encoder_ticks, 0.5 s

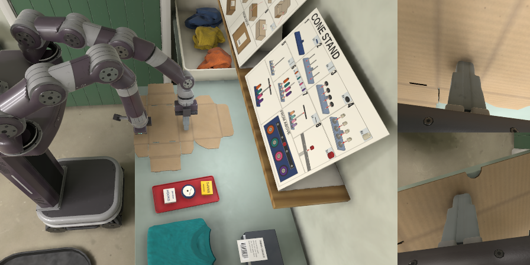R joints -20 64 6 104 -86 -21 105, 407 21 17, 0 37 -93, -3 93 37, 0. L joints -10 85 4 42 29 48 -99, 599 14 19, 1 -37 -93, 100 2 1, 0. Torso joints 754. Base. Camera 509 -706 1075, 11 54 -83, 99 -10 7
1823,2771,2121,3227,1070,1813,3247,0,1935,3018,2088,2529,2382,2595,925,0,754,0,0,2048

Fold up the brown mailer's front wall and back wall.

1866,2728,2195,3256,1176,1805,3089,0,1892,2973,2128,2587,2411,2542,928,0,753,0,0,2048
